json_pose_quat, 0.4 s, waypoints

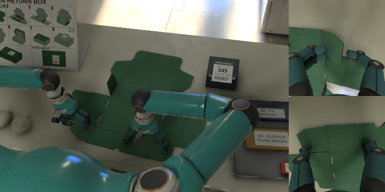R 419 -102 16, 1 0 -100, 7 100 0, 126, tips 0 -76 145, 12 75 146, -12 75 147. L 433 166 23, -2 -23 -97, 7 97 -24, 45, tips 0 31 132, 12 -31 131, -12 -31 131. Base. Camera -245 -333 1061, 63 21 -75, 25 -97 -6
{"right": {"position": [0.419, -0.102, 0.016], "rotation": [0.004, 0.035, 0.999, 0.002], "gripper": 0.126, "thumb": [0.000, -0.076, 0.145], "index": [0.012, 0.075, 0.146], "middle": [-0.012, 0.075, 0.147]}, "left": {"position": [0.433, 0.166, 0.023], "rotation": [0.006, -0.038, -0.992, 0.119], "gripper": 0.045, "thumb": [0.000, 0.031, 0.132], "index": [0.012, -0.031, 0.131], "middle": [-0.012, -0.031, 0.131]}, "base": [0.000, 0.000, 0.000]}

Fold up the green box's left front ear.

{"right": {"position": [0.418, -0.102, -0.002], "rotation": [-0.003, 0.036, 0.999, -0.003], "gripper": 0.119, "thumb": [0.000, -0.060, 0.150], "index": [0.012, 0.069, 0.148], "middle": [-0.012, 0.071, 0.148]}, "left": {"position": [0.433, 0.152, 0.011], "rotation": [0.007, -0.038, -0.992, 0.119], "gripper": 0.046, "thumb": [0.000, 0.032, 0.130]}}
